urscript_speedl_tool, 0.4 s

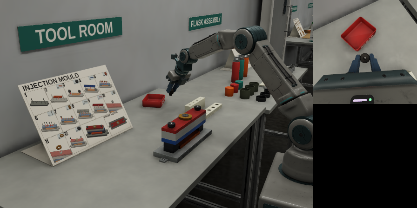R 75 464 1594, -33 84 43, 81 1 59, 27. Base. Camera 566, 0 32 95, 100 0 0

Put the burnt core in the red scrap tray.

speedl(in_tool([0.164, -0.062, 0.138, 0.05, 0.14, -0.08]), a=5)
rq_move(206)
set_base([0.000, 0.000, 0.000])
